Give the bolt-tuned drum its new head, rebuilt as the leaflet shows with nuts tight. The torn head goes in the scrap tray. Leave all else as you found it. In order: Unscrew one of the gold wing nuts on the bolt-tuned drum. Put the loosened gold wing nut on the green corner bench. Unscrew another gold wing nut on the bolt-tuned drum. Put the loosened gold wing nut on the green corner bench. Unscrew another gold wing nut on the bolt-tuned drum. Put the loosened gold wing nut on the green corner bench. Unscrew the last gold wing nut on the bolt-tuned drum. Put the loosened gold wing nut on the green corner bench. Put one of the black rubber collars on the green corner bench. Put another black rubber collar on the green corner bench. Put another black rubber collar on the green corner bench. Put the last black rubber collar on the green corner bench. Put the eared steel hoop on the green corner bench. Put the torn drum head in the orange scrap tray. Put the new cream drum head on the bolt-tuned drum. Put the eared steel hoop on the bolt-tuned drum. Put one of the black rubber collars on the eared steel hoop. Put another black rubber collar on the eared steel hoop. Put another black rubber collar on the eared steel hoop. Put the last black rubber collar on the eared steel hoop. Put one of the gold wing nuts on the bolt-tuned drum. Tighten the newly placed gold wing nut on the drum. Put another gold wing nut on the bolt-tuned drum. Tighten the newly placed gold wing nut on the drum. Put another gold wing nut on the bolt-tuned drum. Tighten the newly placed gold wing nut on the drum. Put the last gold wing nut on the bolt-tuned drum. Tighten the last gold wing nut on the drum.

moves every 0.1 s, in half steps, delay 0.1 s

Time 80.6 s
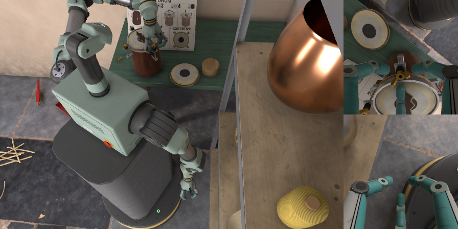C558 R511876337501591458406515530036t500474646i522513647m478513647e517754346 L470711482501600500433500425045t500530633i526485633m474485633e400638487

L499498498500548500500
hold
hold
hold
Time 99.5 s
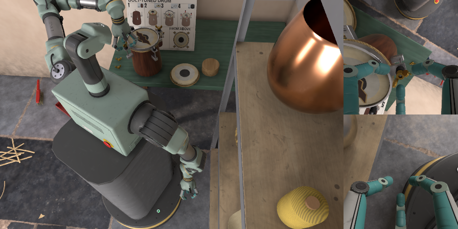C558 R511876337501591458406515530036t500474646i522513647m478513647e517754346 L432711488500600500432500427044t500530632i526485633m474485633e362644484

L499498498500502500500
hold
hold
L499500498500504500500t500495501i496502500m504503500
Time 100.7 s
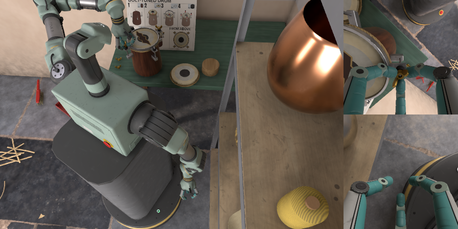C558 R511876337501591458406515530036t500474646i522513647m478513647e517754346 L432712488500600500481500402014t500516633i514492633m488493632e362647484

L500498496502354499500t500491493i486508490m512507491e503510503
L500496496500354500500i486508489m511507491
L500494496500354500500i487507490
L502494495500356500500m510505492
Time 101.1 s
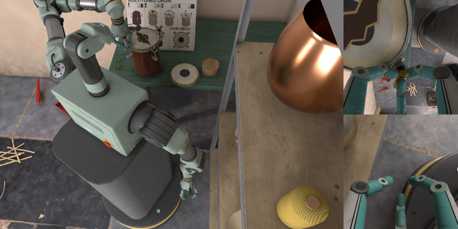C558 R511876337501591458406515530036t500474646i522513647m478513647e517754346 L431712487500600500563500422010t500514631i512493632m491495630e362649484

L502494495500356500500i488506491m509504493
L503494497500356500500t500494496i489506492
L503494497500354500500
L504494499500354500500
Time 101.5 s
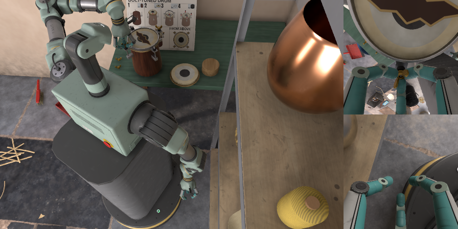C558 R511876337501591458406515530036t500474646i522513647m478513647e517754346 L432712487500600500600500498010t500514631i512493632m491495631e362652485

L504494499502354499500i490506493m508504494
L502496499500354500500t500495497e506512504
L502496499500356500500
L501496502500356500500i491505493m508503494
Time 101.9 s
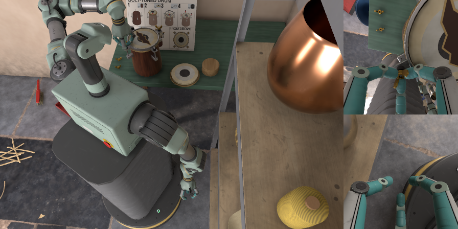C558 R511876337501591458406515530036t500474646i522513647m478513647e516754346 L432712487499600500565501576010t500514631i512493632m491495631e363655486

L501496502500356500500m507503495
L500496500500354500500t500496497
L498496501500354500500
L498496501500354500500
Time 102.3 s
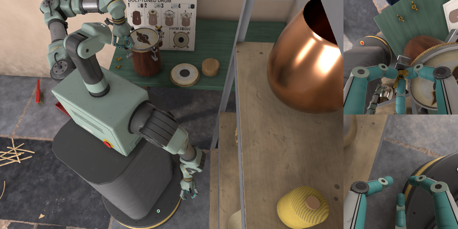C558 R511876337501591458406515530036t500474646i522513647m478513647e516754346 L433712487500600500484500599010t500514631i512493632m491495631e363658487

L498496501500354500500
L497494499500354500500
L497494499500356500500
L497494499500356500500e501518502
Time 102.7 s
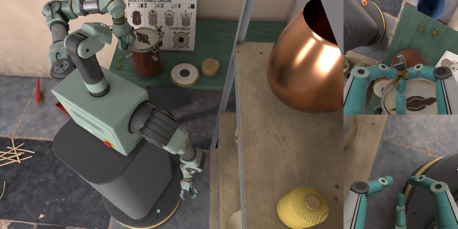C558 R511876337501591458406515530036t500474646i522513647m478513647e516754346 L433712488500600499414500551010t500514631i512493632m491495631e363663487

L497496497500364500500
L497496497500404500500
L497496497500450500500
hold
